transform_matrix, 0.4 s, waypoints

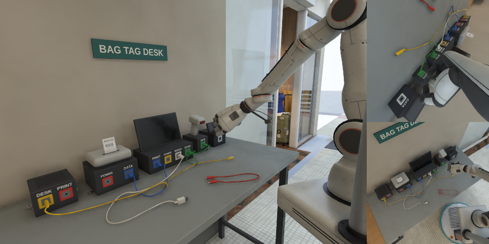R 630 176 986, 85 -1 -53, -21 91 -35, 19, tips 23 33 156, 25 86 157, 9 62 106, -14 57 94, -31 55 84. Base. Camera -337 626 1268, 95 -23 -20, -25 -97 -5
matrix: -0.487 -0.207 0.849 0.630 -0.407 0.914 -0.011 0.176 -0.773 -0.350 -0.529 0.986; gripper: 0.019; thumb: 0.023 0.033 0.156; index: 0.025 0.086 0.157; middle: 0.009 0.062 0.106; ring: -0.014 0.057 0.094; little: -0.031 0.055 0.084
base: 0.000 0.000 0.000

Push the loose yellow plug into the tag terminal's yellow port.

matrix: -0.706 0.231 0.669 0.620 0.055 0.960 -0.274 0.176 -0.706 -0.157 -0.691 0.983; gripper: 0.005; thumb: 0.024 0.046 0.155; index: 0.025 0.081 0.157; little: -0.030 0.055 0.084
base: 0.000 -0.001 0.000
